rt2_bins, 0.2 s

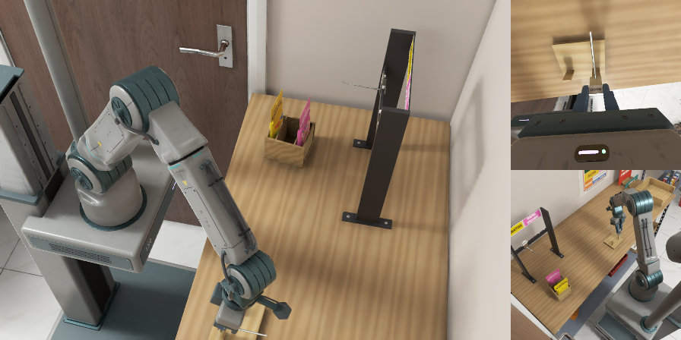R 423 -247 112, -25 1 -97, -3 -100 0, 25. Base. Camera 612 -734 1256, -15 60 -78, 97 25 0

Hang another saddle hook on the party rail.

0 132 137 148 128 128 142 255 128 128 128
